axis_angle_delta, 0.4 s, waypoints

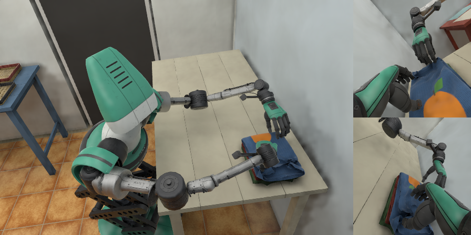R 654 78 909, 10 16 -98, -11 98 14, 63, tips 15 8 125, 21 86 126, 4 86 125, -13 87 122, -28 88 109. L 696 233 924, 21 -32 -92, -46 80 -38, 58, tips 15 -10 124, 21 -83 125, 4 -84 126, -12 -84 121, -28 -86 109. Base. Camera 606 -648 1751, -29 71 -65, 95 29 -11

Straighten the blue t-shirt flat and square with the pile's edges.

right gripper: 6.3; thumb: 0.0 0.0 0.0; index: 0.0 0.0 0.0; middle: 0.0 0.0 0.0; ring: 0.0 0.0 0.0; little: 0.0 0.0 0.0
left position: -4.3 3.6 -2.1; rotation: -0.70 -0.09 -0.71 7.3; gripper: 5.8; thumb: 0.0 0.0 0.0; index: 0.0 0.0 0.0; middle: 0.0 0.0 0.0; ring: 0.0 0.0 0.0
base: 0.0 0.0 0.0
